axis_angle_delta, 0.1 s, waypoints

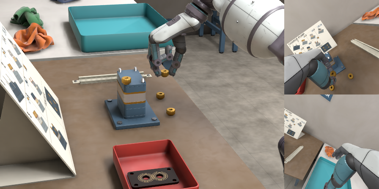R 545 -429 445, 0 0 -100, 100 0 0, 119, tips 21 -14 152, 30 130 154, 6 130 155. L 605 120 113, 0 -1 -100, -100 -8 0, 7, tips 22 -40 153, 24 -78 155, 9 -56 79. Camera 837 1342 585, -12 -91 -40, -99 13 1

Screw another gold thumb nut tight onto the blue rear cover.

right position: 0.0 0.0 0.0; rotation: -0.04 0.98 0.21 0.2
left position: 3.5 0.0 4.0; rotation: 0.02 0.04 1.00 13.9; gripper: 0.0; thumb: 0.2 -1.4 -0.4; index: 0.1 1.5 -0.4; middle: 0.0 0.0 0.0
